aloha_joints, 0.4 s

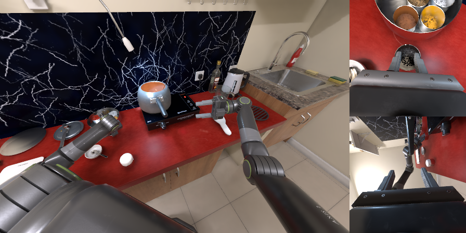R joints 58 -3 49 90 -100 15, 580 99 1050, -42 90 -12, 2 -12 -99, 65. L joints -4 54 105 20 -88 -102, 417 590 833, 22 53 -82, 93 -38 0, 32. Torso joints 700. Camera 132 35 1417, 67 28 -68, 39 -92 0
[-0.068, 0.938, 1.830, 0.344, -1.528, -1.780, 0.29, 1.009, -0.060, 0.852, 1.573, -1.747, 0.261, 0.59, 0.700]

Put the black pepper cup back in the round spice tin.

[-0.063, 0.975, 1.858, 0.380, -1.555, -1.762, 0.41, 1.009, -0.060, 0.853, 1.573, -1.747, 0.261, 0.59, 0.700]
